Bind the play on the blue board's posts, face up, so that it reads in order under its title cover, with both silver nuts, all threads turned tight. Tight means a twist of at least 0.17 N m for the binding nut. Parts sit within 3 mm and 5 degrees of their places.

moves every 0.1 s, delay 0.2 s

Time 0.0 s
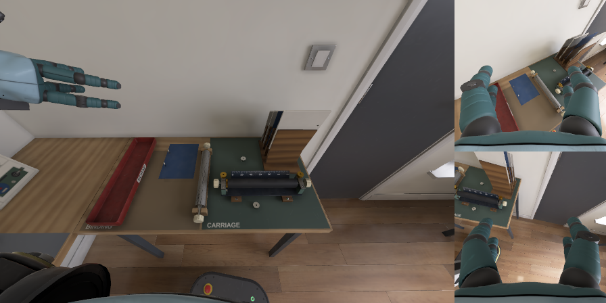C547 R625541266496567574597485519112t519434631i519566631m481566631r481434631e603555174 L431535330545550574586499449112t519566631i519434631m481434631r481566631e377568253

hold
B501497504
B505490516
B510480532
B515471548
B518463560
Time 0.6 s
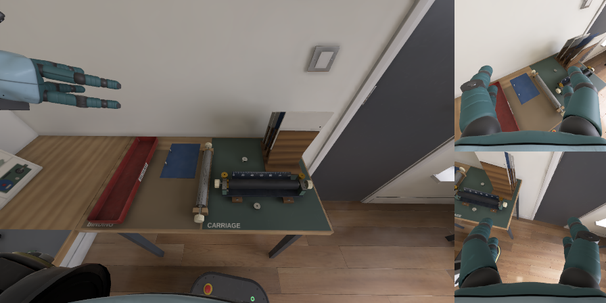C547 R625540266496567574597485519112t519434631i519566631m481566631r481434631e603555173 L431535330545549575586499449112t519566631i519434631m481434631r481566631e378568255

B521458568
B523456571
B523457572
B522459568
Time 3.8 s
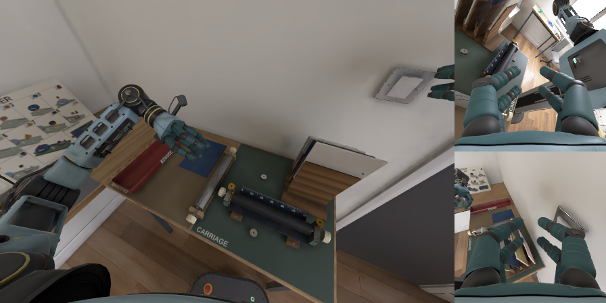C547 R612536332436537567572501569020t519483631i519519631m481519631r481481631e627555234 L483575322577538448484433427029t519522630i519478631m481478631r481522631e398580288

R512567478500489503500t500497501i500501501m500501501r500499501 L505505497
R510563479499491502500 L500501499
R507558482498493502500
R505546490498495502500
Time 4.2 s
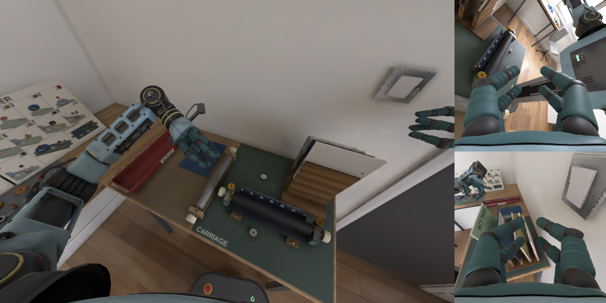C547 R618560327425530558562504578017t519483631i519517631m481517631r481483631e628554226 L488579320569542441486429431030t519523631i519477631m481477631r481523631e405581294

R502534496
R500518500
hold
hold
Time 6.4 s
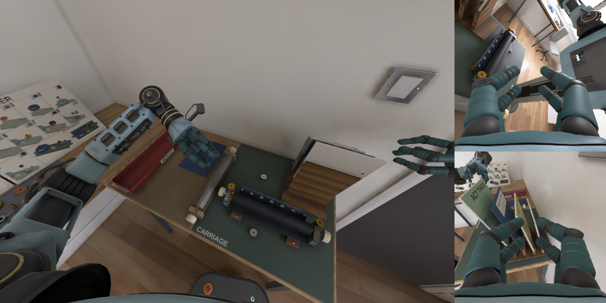C547 R619576323421529553557507582018t519483631i519517631m481517631r481483631e627562226 L488579320569542442486429431030t519523631i519477631m481477631r481523631e405581294

Re488536515
R497498497e488532513
R491495490501500502500e490524500
R484491481502502505500e491521483
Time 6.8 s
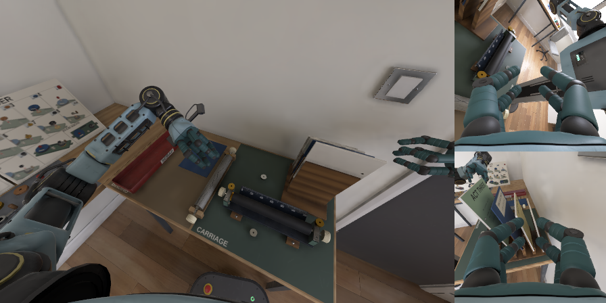C547 R619576323421529553557507582018t519483631i519517631m481517631r481483631e624574229 L487579320569542442486429431030t519523631i519477631m481477631r481523631e405581294

R477487468503505510500e485528466
R475485462505505514500e479534463
R478490468512497512500
R481497479519486507500
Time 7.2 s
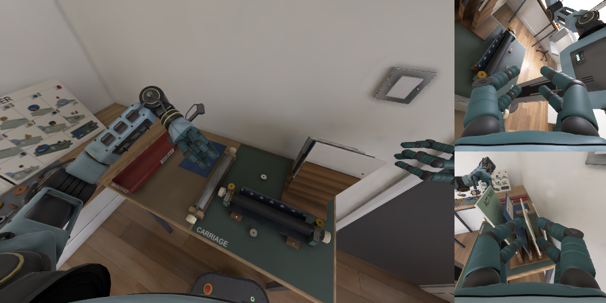C547 R614573316421522557560509579018t519483631i519517631m481517631r481483631e620583225 L487579319569542442486429431030t519523631i519477631m481477631r481523631e405581294

R480503489522478501500
R479504493521476498500
R478502491517480497500
R481499490512486498500
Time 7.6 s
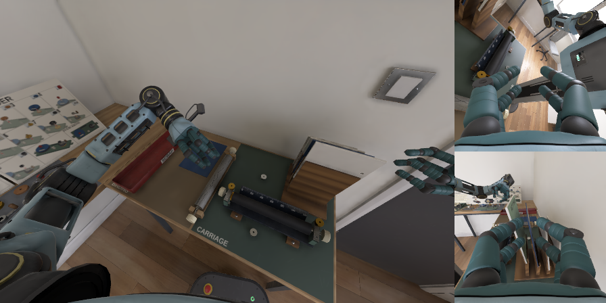C547 R607572309412505547547496588018t519483631i519517631m481517631r481483631e614592222 L488579320569542442486429431030t519523631i519477631m481477631r481523631e405581294

R487498492507492499500
hold
hold
R499500499
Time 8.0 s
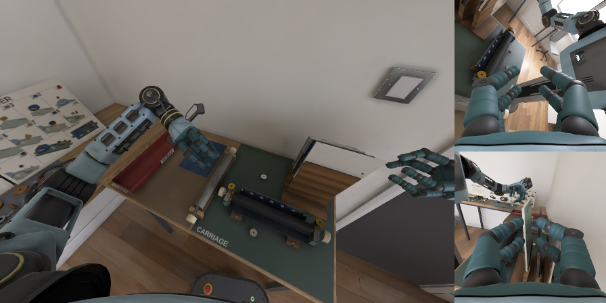C547 R601572306406502533532483593018t519483631i519517631m481517631r481483631e614593227 L488579319569542442486429431030t519523631i519477631m481477631r481523631e405581294

hold
R497500498500501500500
R494500498500503500500
R489501497500505501500
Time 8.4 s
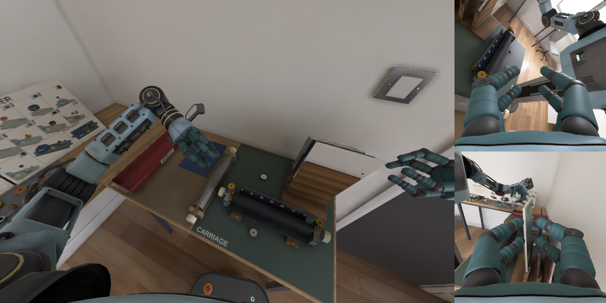C547 R601572306405502532531482593018t519483631i519517631m481517631r481483631e613593227 L488579320569542442486429431030t519523631i519477631m481477631r481523631e405581294

R483502496500507501500
R479502496500508501500
R477501499501507501500
R478500503501505501500
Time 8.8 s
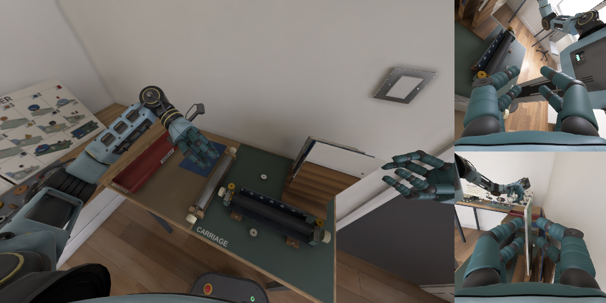C547 R597573305408501538537483591018t519483631i519517631m481517631r481483631e611596223 L487579320569542442486429431030t519523631i519477631m481477631r481523631e405581294

R480500505
R484500506
R490500503
hold
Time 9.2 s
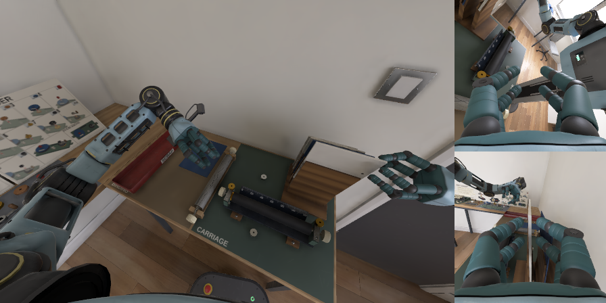C547 R590573307410500543543482589018t519483631i519517631m481517631r481483631e607600220 L488579320569542442486429431030t519523631i519477631m481477631r481523631e405581294

R498499499
hold
hold
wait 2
R500500499
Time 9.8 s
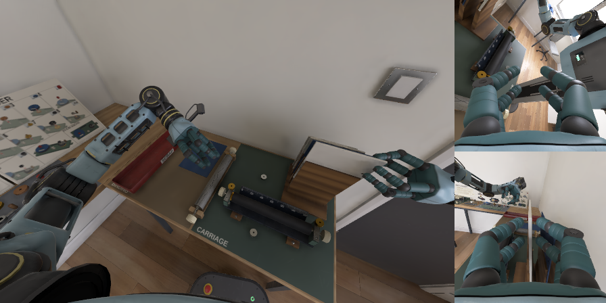C547 R588573308410500543543483589018t519483631i519517631m481517631r481483631e606601220 L488579320569542442486429431030t519523631i519477631m481477631r481523631e405581294

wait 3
Rt500505500i500495500m500495500r500505500
hold
Rt500505500i500495500m500495500r500505500
Rt500505500i500495500m500495500r500505500
Rt500505500i500495500m500495500r500505500
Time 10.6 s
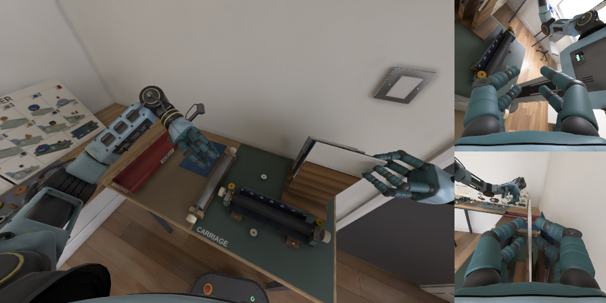C547 R589573308410500543543483589012t519486631i519514631m481514631r481486631e606601220 L488579320569542442486429431030t519523631i519477631m481477631r481523631e405581294

Rt500505500i500495500m500495500r500505500
Rt500505500i500495500m500495500r500505500
Rt500506497i500491496m500491496r500509496
Rt500515491i500477487m500478487r500522487
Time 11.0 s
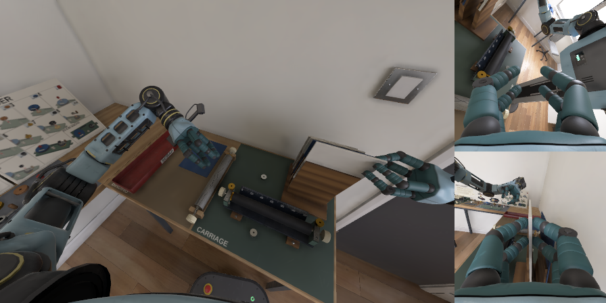C547 R589573308410500543543483589002t519491632i519510632m481510631r481491631e606601220 L488579320569542442486429431030t519523631i519477631m481477631r481523631e405581294

Rt500522485i500467476m500467476r500532477
Rt500523485i500466475m500466475r500533476
Rt500522487m500467476
Ri500467476
hold
R500496499
R500488497e506494499
R500476494
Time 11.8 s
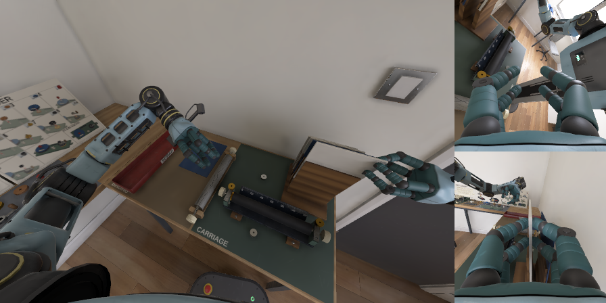C547 R588573308410500543543482589000t519493630i519508631m481507631r481493630e606601220 L488579320569542442486429431030t519523631i519477631m481477631r481523631e405581294

R498461491
R497449490
R496441489
R495438489
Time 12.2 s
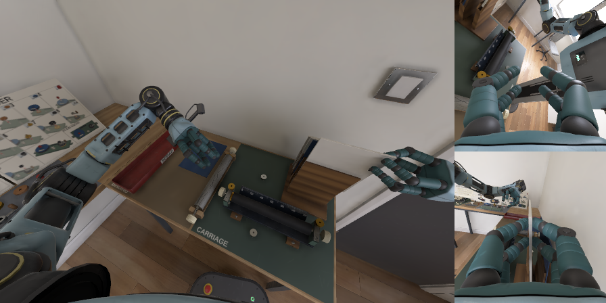C547 R589567306410500543543483589000t519493630i519508631m481507630r481493630e608599219 L488579320569542442486429431030t519523631i519477631m481477631r481523631e405581294

R494436489
R493435489e521471510
R492438490
R491445491502499500500
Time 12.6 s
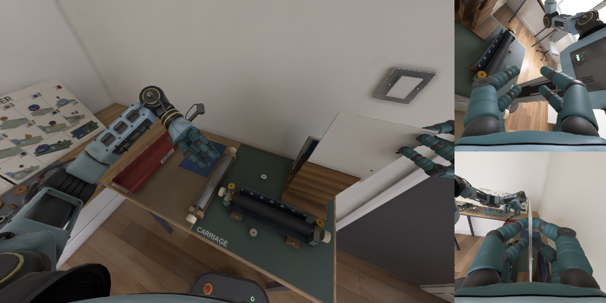C547 R587546303410501543543483589000t519493630i519508631m481507631r481493630e615592223 L488579320569542442486429431030t519523631i519477631m481477631r481523631e405581294

R489456495505498496500
R485467498511497491500
R478477499518497483500
R472485498523497477500e510473505
